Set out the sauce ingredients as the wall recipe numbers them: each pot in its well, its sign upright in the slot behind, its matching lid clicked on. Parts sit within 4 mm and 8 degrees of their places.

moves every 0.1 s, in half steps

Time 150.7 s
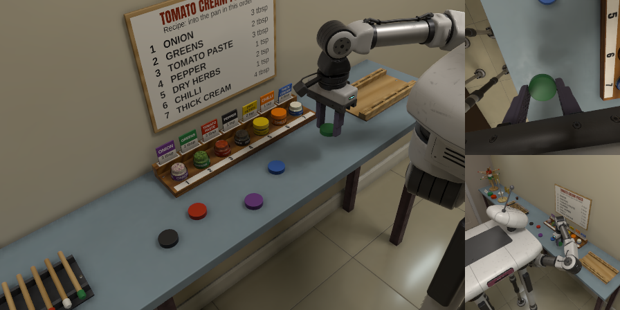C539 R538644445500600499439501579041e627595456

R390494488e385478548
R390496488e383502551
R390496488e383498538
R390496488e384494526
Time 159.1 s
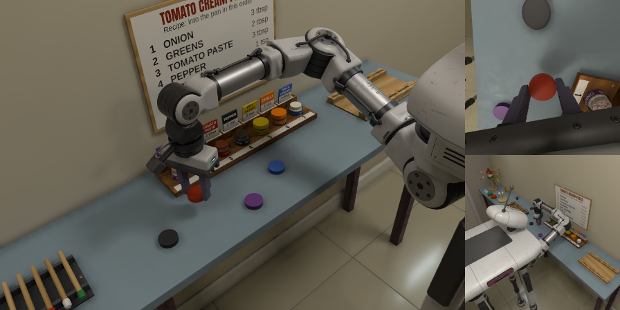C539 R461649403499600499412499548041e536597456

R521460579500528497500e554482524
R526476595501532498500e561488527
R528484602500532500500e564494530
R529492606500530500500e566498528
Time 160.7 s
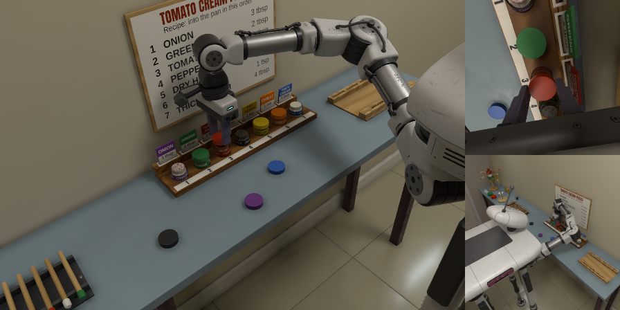C539 R473648447499600500439500579041e562598468

R500526497e497508503
R501520498e500508503
R500522500
R499528502
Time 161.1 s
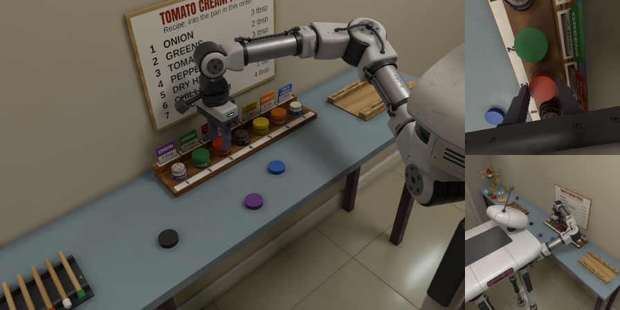C539 R473651447499600500439500579041e561599468

R500524500
R500532500
R500536500
R500538500
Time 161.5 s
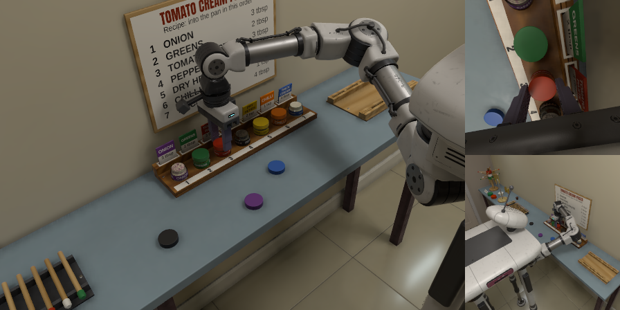C539 R473652447498600500439499580041e562600469

R500536500
R500520500
R500506500
R498494499
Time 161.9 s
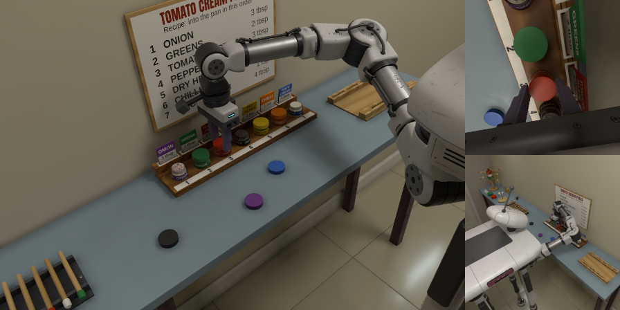C539 R473652447499600500439499579041e562600469

R499486499
R499486499
hold
hold
R500504500
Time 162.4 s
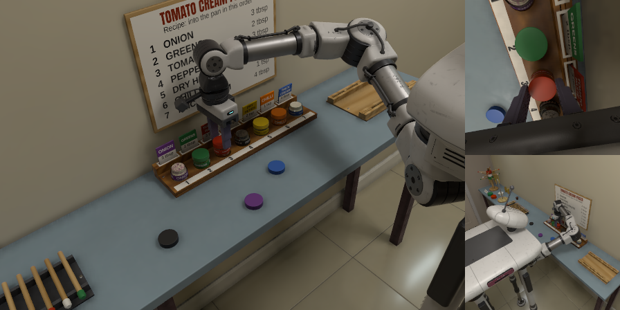C539 R473650447500600500439500579041e561599468

R500510500500500500510
R500510500498500499508
hold
hold
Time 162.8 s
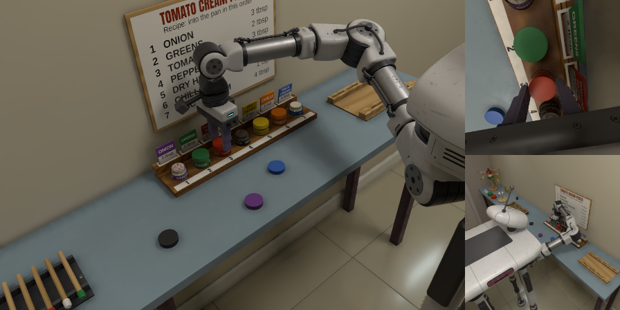C539 R473651447500600500439500579041e561600469

hold
hold
hold
hold
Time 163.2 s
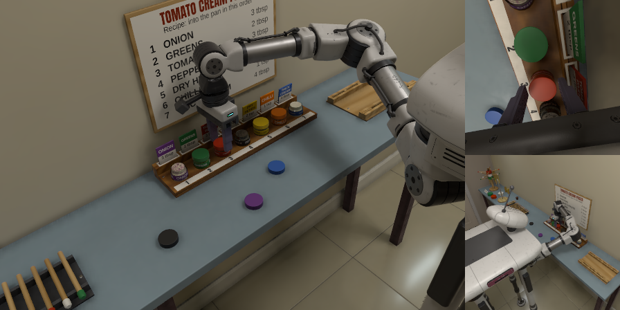C539 R473651447500600499439500579049e561600468

R499498501
R499488501e501488496
R500478500500500500464
R501480498
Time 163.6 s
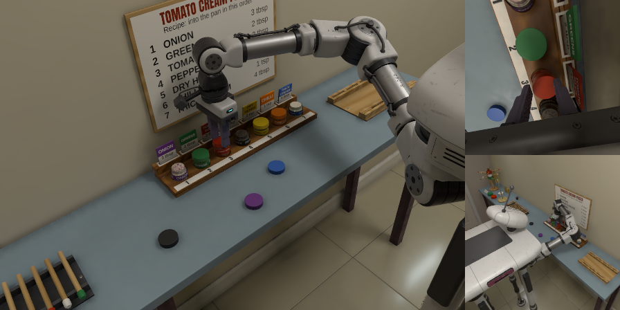C539 R473649447500600500439500579028e561598468

R500504500500500500503
hold
hold
hold
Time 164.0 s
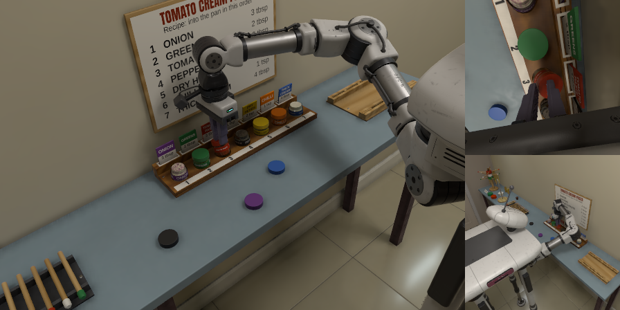C539 R473648447500600499439500579019e561598468

hold
hold
R500498500
R500500500500500500476
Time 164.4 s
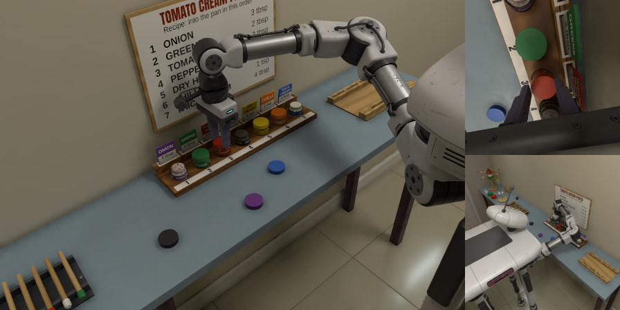C539 R473649447500600499439500579038e561598468

R500502500
R500504500
R500498500
R500498503500500500530
